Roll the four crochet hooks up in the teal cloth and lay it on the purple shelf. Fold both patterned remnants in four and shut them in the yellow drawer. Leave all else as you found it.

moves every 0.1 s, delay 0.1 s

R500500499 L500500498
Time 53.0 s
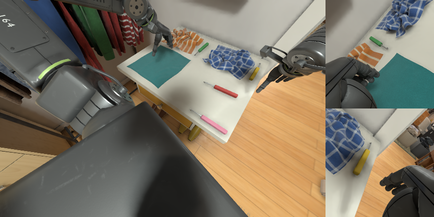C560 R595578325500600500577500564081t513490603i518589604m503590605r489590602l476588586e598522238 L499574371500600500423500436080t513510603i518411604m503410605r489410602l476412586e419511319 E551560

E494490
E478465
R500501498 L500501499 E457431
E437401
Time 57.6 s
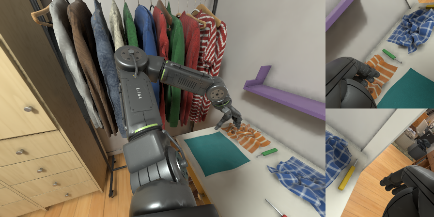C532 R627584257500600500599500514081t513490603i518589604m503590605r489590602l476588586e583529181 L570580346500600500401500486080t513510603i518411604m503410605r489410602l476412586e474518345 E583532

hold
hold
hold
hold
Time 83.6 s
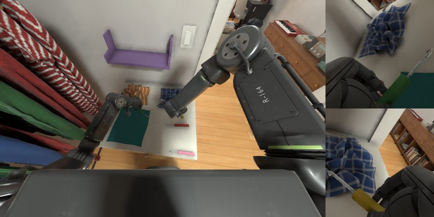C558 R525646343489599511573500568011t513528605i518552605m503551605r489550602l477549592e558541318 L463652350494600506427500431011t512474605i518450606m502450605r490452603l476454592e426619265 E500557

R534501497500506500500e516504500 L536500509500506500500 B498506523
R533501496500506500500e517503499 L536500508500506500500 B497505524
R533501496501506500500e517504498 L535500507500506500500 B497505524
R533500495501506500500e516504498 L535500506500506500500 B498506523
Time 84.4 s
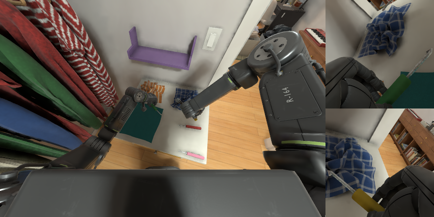C558 R546646340491599513582500557011t513528605i518552605m503551605r489550602l477549592e579544316 L486653357495600507418499443011t512474605i518450606m502450605r490452603l476454592e440618277 E500557

R526501494500505500500e511502497 L529500503500505500500 B498504518
R524500494500504500500e509503497 L526500502500504500500 B498504516
R522501495500504500500t500514495e506502498 L524500502500504500500 B499503514
R519501495500503500500e503502499 L521501501500503500500 B499503513
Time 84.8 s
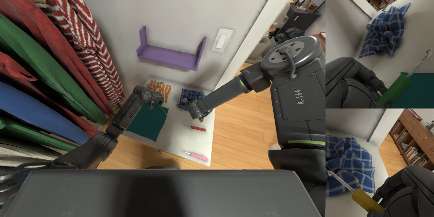C558 R555646338492599513585500552011t513528605i518552605m503551605r489550602l477549592e588545313 L496652359495600507415500448011t512474605i518450606m502450605r490452603l476454592e446617281 E500557

R516501496500503500500e500503500 L518501501500503500500 B499502511
R513501495e498502501 L515501500 B499502509
R510500496501502500500e496501502 L512500499500502500500 B499501507
R508500497e494501503 L509500499 B499500505
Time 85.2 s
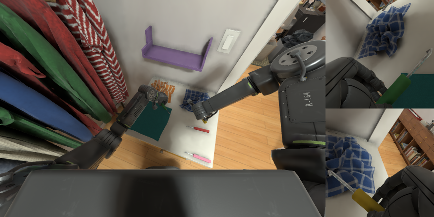C558 R560646337492599513587500549011t513528604i518552605m503551605r489550602l477549592e593546310 L502653359495600508413500451011t512474605i518450606m502450605r490452603l476454592e449616283 E500557

hold
hold
R502501499
hold
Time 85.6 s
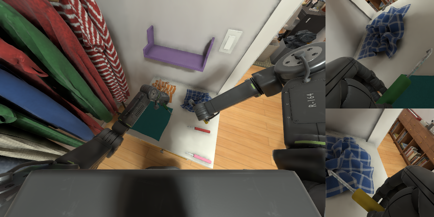C558 R561646336492599514588500548011t513528604i518552605m503551605r489550602l477549592e594546309 L504653359495600508412500452011t512474605i518450606m502450605r490452603l476454592e450616283 E500557

hold
hold
R501501498 L497502495500497500500
L492504491500493500500e479505490
L485507485500488500500e471507483
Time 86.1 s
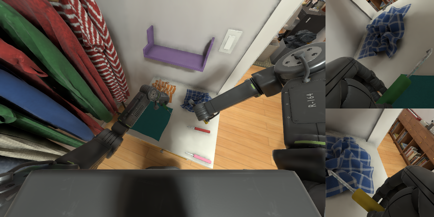C558 R561646336492599514588500548011t513528604i518552605m503551605r489550602l477549592e594546309 L502653358495600507414500449011t512474605i518450606m502450605r490452603l476454592e448617281 E500557

L480509481500484500500t499483494m501502499e469510476
L478511477500482500500
L477512476500481500500
L477512476500481501500
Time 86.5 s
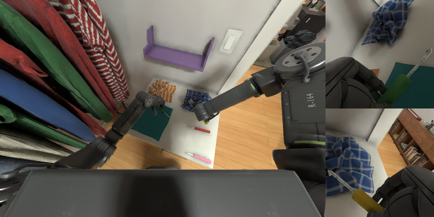C558 R561646336492599514588500548011t513528604i518552605m503551605r489550602l477549592e594546309 L496656352494600507424500435011t512473605i518449606m503450605r490452603l476454592e443620275 E500557

L476512477500481501500
L476513477500481501500
L476513477500481500500
L479513479500483500500
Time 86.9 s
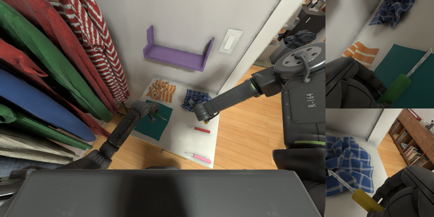C558 R561646336492599514588500548011t513528604i518552605m503551605r489550602l477549592e594546309 L486660343493600505444500417011t512473605i518449606m503450605r490452603l476454592e439625260 E500557

L483513482500487500500
L489514487500492501500
L492515491
L495513494
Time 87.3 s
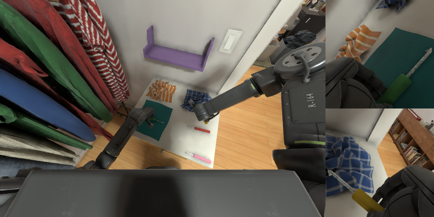C558 R561646336492599514588500548011t513528604i518552605m503551605r489550602l477549592e594546309 L481664339492600504454500411011t512473605i518449606m503450605r490452603l476454592e438626253 E500557

L497510495
L499506497
L501504498
hold
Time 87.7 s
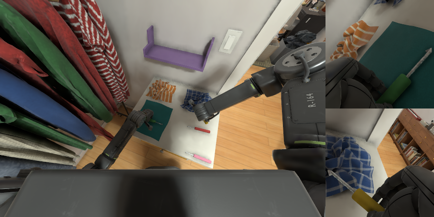C558 R561646336492599514588500548011t513528604i518552605m503551605r489550602l477549592e594546309 L479667337492600504455500411011t512473605i518449606m503450605r490452603l476454592e438627251 E500557

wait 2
Rt499513496i499491497m501496498 Lt499488496i500507498r500503499
Lt500496499i500502499m500501500r500501500
Lt500501500i500499500m500499500r500499500l500499500
Lt500501500i500498500m500498500r500499500l500498500
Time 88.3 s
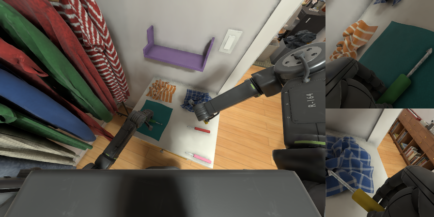C558 R561646336492599514588500548011t513527605i517552605m503551605r489550602l477549592e594546309 L480667337492600504454500411012t512474605i518449606m503450605r489451603l476454592e438627251 E500557

Lt500501500i500498500m500498500r500498500l500497500
Lt500502500i500498500m500497500r500497500l500497500
Lt500505500i500494500m500494500r500493499l500494500
Lt500506500i500493500m500493500r500492499l500490500
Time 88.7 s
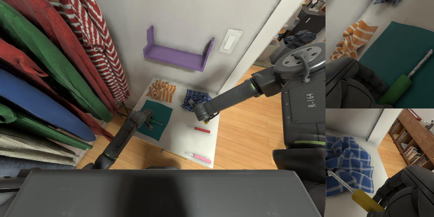C558 R561646336492599514588500548011t513527605i517552605m504551605r489549602l477549592e594546309 L480667337492600504454500411016t513476605i518447606m503447605r489449603l476452592e438627251 E500557

Lr500492499
Lt500502500i500498499l500492500
Lr500498500l501495500
hold
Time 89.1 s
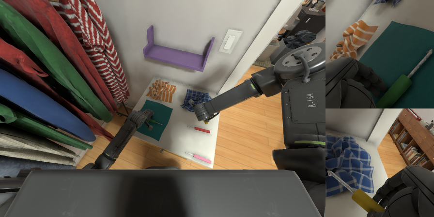C558 R561646336492599514588500548011t513527605i517552605m504551605r489549602l477549592e594546309 L480667337492600504454500411028t513481605i518440606m503441605r489440602l476441592e438627251 E500557

hold
hold
L501500499
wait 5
L502498499
L502494499
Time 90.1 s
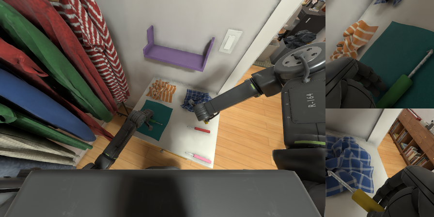C558 R561646336492599514588500548011t513527605i517552605m504551605r489549602l477549592e594546309 L479667337492600504454500411029t512482605i518440605m503440605r489440602l477438592e438627251 E500557

L502488499
L499485498
Rt500514495m500497499 L489484493499499499500
L477486488499498498500
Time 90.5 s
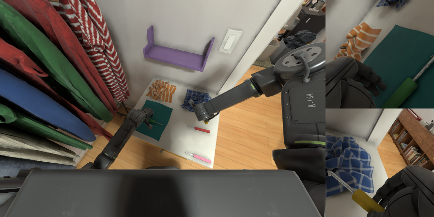C558 R561646336492599514588500548011t513527605i517552605m504551605r489549602l477549592e594546309 L479663337492600504455500411029t512482605i518440605m503440605r489440602l477438592e437626251 E500557

L465488483499497498500
L458489480499497497500
L455490479498496497500
L454490478498496497500
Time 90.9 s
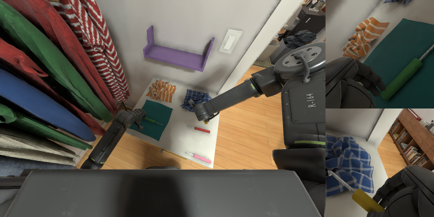C558 R561646336492599514588500548011t513527604i517552605m503551605r489549602l477549592e594546309 L467658332495600503458501409029t512482605i518440605m503440605r489440602l477438592e428624245 E500557

L454491478498496497500
L455491479499497498500
L461493482499497498500
L471494486
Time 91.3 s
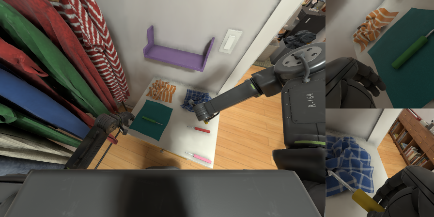C558 R561646336492599514588500548011t513527604i517552605m503551605r489549602l477549592e594546309 L450654324499600501462501408029t513482605i518440605m503440605r489440602l477438592e416619236 E500557

L484497491499499499500
L494499495
hold
hold
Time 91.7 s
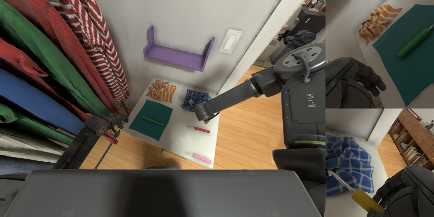C558 R562646336492599514588500548011t513527604i517552605m503551605r489549602l477549592e594546309 L444653321500600500463501407029t512482605i518440605m503440605r489440602l477438592e409614231 E500557

hold
R493502500500497500500
R483503501500493500500
R469506502500488500500
R459508502500484500500
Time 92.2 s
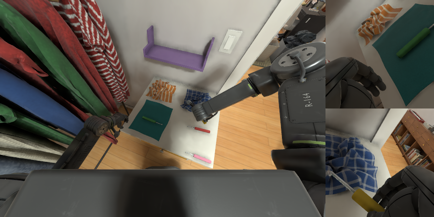C558 R556647336492599513584500554011t513527604i517552605m503551605r489549602l477549592e590547311 L444653321500600500463500407029t512482605i518440605m503440605r489440602l477438592e409614231 E500557

R452509502500482500500
R450508503500481501500
R450509502500480501500 L502501499
R450508503500480501500
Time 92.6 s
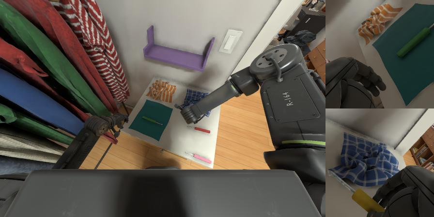C558 R541649337489599511572500569011t513527604i517552605m503551605r489549602l477549592e582550314 L444653321500600500463500407029t512482605i518440605m503440605r489440602l477438592e410614231 E500557

R450509502500480501500e465521507
R450508503500480501500e471527504
R451509503501481500500e469525504 Le495496499
R450509503501481501500e465523503
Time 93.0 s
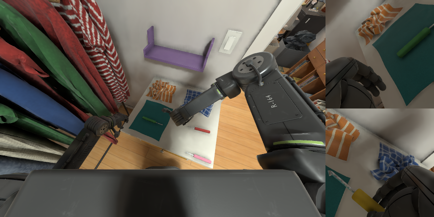C558 R523653338487599507553501585011t513527604i517552605m503551605r489549602l477549592e574556316 L444654321500600500463500407029t512482605i518440605m503440605r489440602l477438592e410614231 E500557

R450509503501481501500e464522502
R450508502500481501500e467524500
R455509502500484500500e469525498
R460510501500487500500e466523497
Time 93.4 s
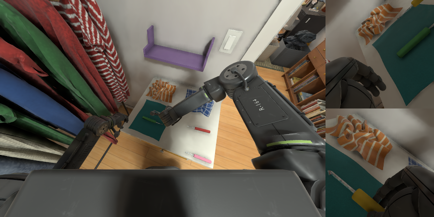C558 R505655339485599505533501594011t513527604i517552605m503551605r489549602l477549592e566563317 L444653321500600500463500407029t512482605i518440605m503440605r489440602l477438592e410615231 E500557

R467511501
R472511500
R475512499501499501500
R477512499e466519493
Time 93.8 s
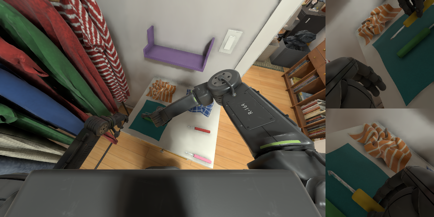C558 R492659339485599503525501597011t513527604i517552605m503551605r489549602l477549592e558569316 L444653321500600500463500407029t512482605i518440605m503440605r489440602l477438592e411615231 E500557

R481510499e473521492
R487507499e478520492
R493505499
hold
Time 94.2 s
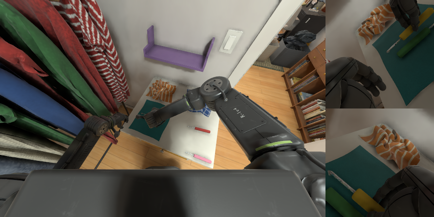C558 R486662339485599503525501597011t513527604i517552605m503551605r489549602l477549592e553575314 L444653321500600500463500407029t513482605i518440605m503440605r489440602l477438592e411615231 E500557

hold
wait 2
R502501499
R502502499e488508496
R502503499e490512495
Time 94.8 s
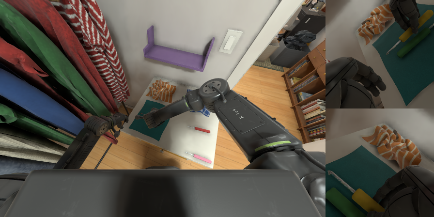C558 R485662339485599504524500597011t513527604i517552605m503551605r489549602l477549592e553577314 L444653321500600500463500407029t512482605i518440605m503440605r489440602l477438592e411615231 E500557

R503504500e491514494
R503505500
R503505500
R502505500
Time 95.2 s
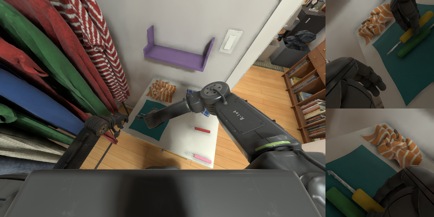C558 R485663339485599503524500597011t513527604i517552605m503551605r489549602l477549592e554580313 L444653321500600500463500407029t512482605i518440605m503440605r489440602l477438592e411615231 E500557

R502503500e487509495
Re488509495
R502501499
hold
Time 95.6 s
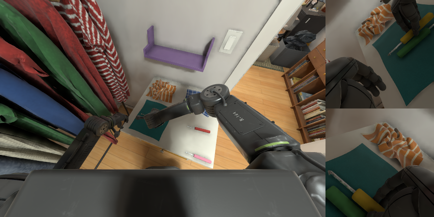C558 R485665340485599504525500597011t513527604i517552605m503551605r489549602l477549592e555582312 L444653321500600500463501407029t512482605i518440605m503440605r489440602l477438592e411615231 E500557

hold
hold
hold
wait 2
R501500498
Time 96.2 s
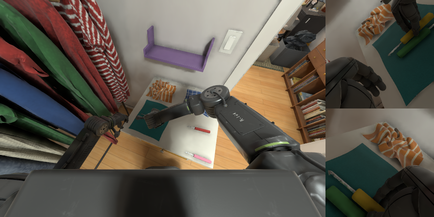C558 R485665340485599504525500597011t513527604i517552605m503551605r489549602l477549592e555582312 L444654321500600500463500407029t512482605i518440605m503440605r489440602l477438592e411615231 E500557

hold
hold
hold
R502501499t499511497i500494498m500498499
Rt500504499i500498499m500499500r500499500
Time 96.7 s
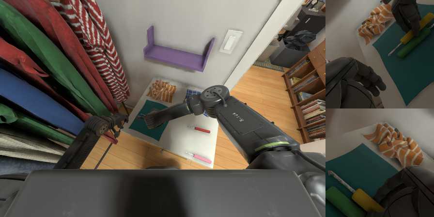C558 R485665340485599504525500597011t513527604i517552605m503551605r489549602l477549592e555582312 L444654321500600500463500407029t512482605i518440605m503440605r489440602l477438592e411615231 E500557

Rt500499500i500501500m500501500r500501500l500501500
Rt500499500i500501500r500502500l500502500
Rt500498500i500502500m500502500r500502500l500503500
Rt500498500i500502500m500503500r500503500l500503500
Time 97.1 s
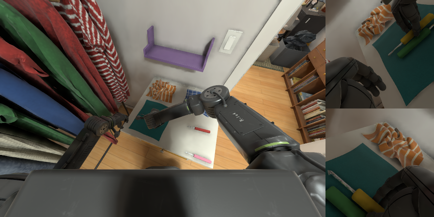C558 R485665340485599504525500597014t513526605i517553605m503552605r489551602l477549592e555582312 L444654321500600500463500407029t512482605i518440605m503440605r489440602l477438592e411615231 E500557

Rt500495500i500504500m500505500r500506500l500506500
Rt500495500r500506500l500508500
Rt500495499
Ri501501500
